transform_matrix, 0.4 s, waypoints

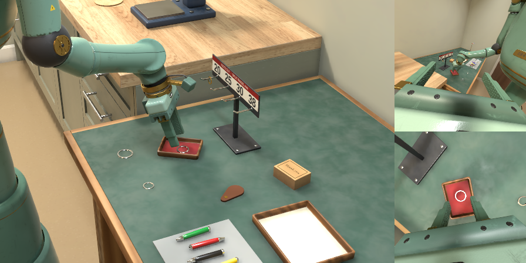R 269 -412 42, 9 -30 -95, -96 -29 0, 47. L 369 66 352, -19 -98 -7, -98 20 -2, 110. Camera -895 -1077 874, 76 39 -52, 46 -89 0
right matrix: 0.276 -0.957 0.092 0.269 -0.908 -0.291 -0.301 -0.412 0.315 0.000 -0.949 0.042; gripper: 0.047
left matrix: -0.029 -0.980 -0.194 0.369 -0.066 0.196 -0.978 0.066 0.997 -0.016 -0.070 0.352; gripper: 0.110

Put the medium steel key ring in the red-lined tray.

right matrix: 0.264 -0.957 0.119 0.263 -0.874 -0.289 -0.390 -0.392 0.408 -0.001 -0.913 0.104; gripper: 0.070
left matrix: -0.030 -0.980 -0.194 0.368 -0.066 0.196 -0.978 0.066 0.997 -0.016 -0.070 0.353
